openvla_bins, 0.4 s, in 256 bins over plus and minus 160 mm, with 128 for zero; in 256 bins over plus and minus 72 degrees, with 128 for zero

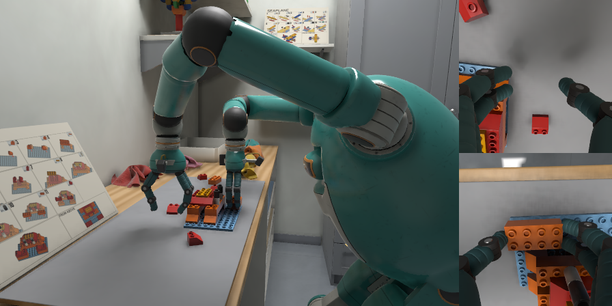R 18 136 979, 1 99 16, -15 16 -98, 58, tips 0 -39 145, 12 36 147, -12 36 147. L -156 133 838, -3 99 15, -100 -4 7, 53, tips 0 36 146, 12 -34 147, -12 -34 146. Base. Camera 338, 1 -99 -16

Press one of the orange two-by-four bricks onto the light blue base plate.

128 134 129 128 128 128 89 128 128 128 128 128 128 128 128 128 128 128 128 128 128 128 108 128 128 128 128 128 128 128 128 128 128 128 128
